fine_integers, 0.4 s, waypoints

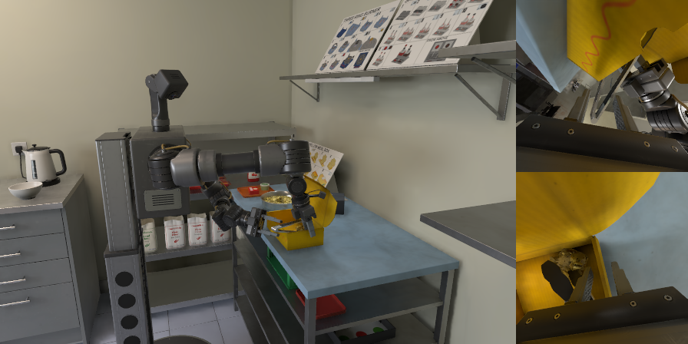R 584 -140 917, 29 0 -96, 6 -100 2, 34. L 454 -127 941, 68 -73 -2, 32 27 91, 42. Base. Camera 99 -1309 1479, 23 94 -25, 97 -24 -1
58380,-13979,91670,30987,989,4607,3410,45428,-12730,94111,13278,8924,2429,4178,0,0,0

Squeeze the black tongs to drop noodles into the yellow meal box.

58348,-13919,91669,30987,990,4609,3413,45673,-12751,94243,13790,8707,2807,4178,2,1,3
